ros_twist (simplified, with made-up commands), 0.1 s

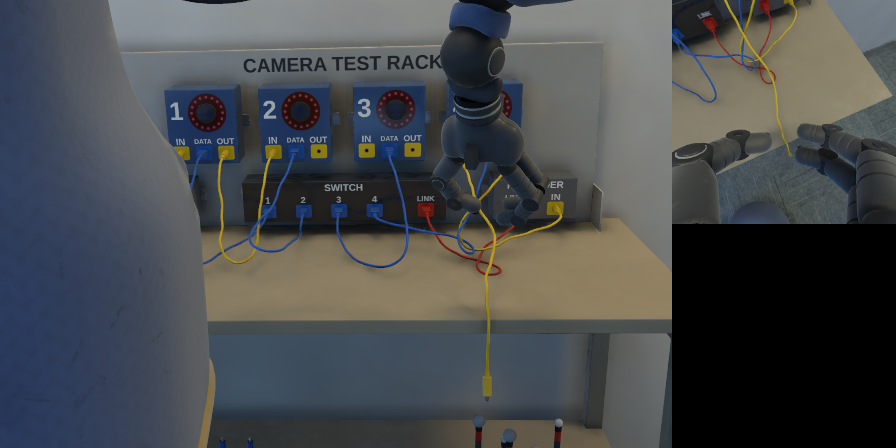R 568 -568 962, 40 -22 -89, -54 -84 -4, 27, tips 0 -26 158, 15 24 160, -15 24 160. Camera -501 -284 1294, 95 -5 -30, -6 -100 -3

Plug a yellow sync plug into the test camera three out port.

twist: {linear: {x: -0.055, y: 0.001, z: -0.111}, angular: {x: -0.19, y: -0.08, z: 0.94}}
gripper: {position: 0.028}
thumb: {thumb_x: 0.000, thumb_y: 0.000, thumb_z: 0.000}
index: {index_x: 0.000, index_y: 0.000, index_z: 0.000}
middle: {middle_x: 0.000, middle_y: 0.000, middle_z: 0.000}
